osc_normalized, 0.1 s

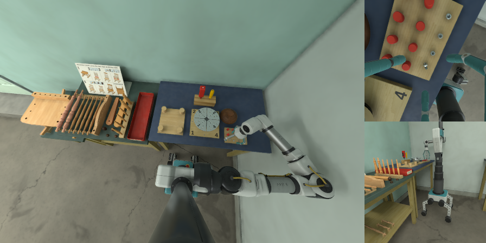R 326 -365 907, 0 0 -100, -99 15 0, 86, tips 0 -48 200, 44 25 200, -42 24 200. Base. Camera 62 -5 1851, 36 4 -93, 11 -99 -1

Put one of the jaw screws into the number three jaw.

[0.003, 0.001, -0.004, -0.003, -0.012, -0.151, 0.25, 0.000, 0.024, 0.000, -0.019, -0.010, 0.000, 0.020, -0.012, 0.000, 0.000, 0.000, 0.000]
